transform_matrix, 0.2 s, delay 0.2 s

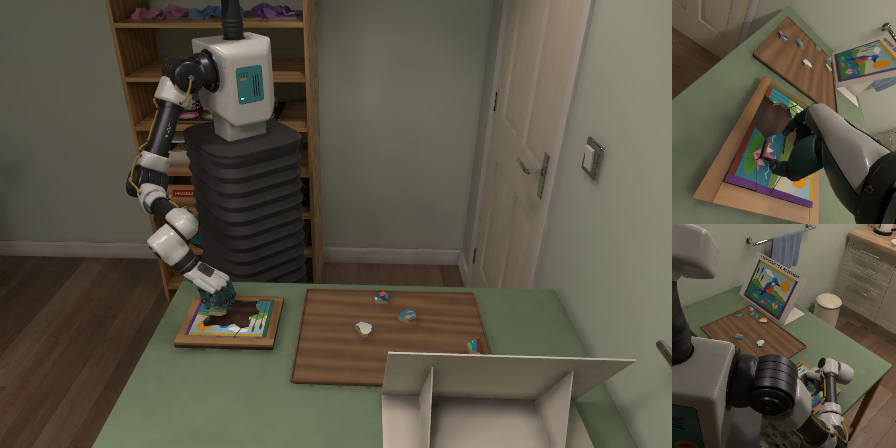R 423 -333 49, 1 2 -100, 70 71 2, 27, tips 15 17 125, 14 75 125, 7 44 66, -10 41 59, -22 41 54. Base. Camera 1503 -735 898, -71 52 -48, 59 80 -1
matrix: -0.712 0.702 0.006 0.423 0.702 0.712 0.019 -0.333 0.009 0.018 -1.000 0.049; gripper: 0.027; thumb: 0.015 0.017 0.125; index: 0.014 0.075 0.125; middle: 0.007 0.044 0.066; ring: -0.010 0.041 0.059; little: -0.022 0.041 0.054
base: 0.000 0.000 0.000

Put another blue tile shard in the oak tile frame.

matrix: -0.712 0.702 -0.002 0.422 0.702 0.712 0.010 -0.333 0.009 0.005 -1.000 0.041; gripper: 0.012; thumb: 0.014 0.024 0.123; index: 0.015 0.069 0.124; ring: -0.010 0.042 0.059; little: -0.021 0.040 0.054
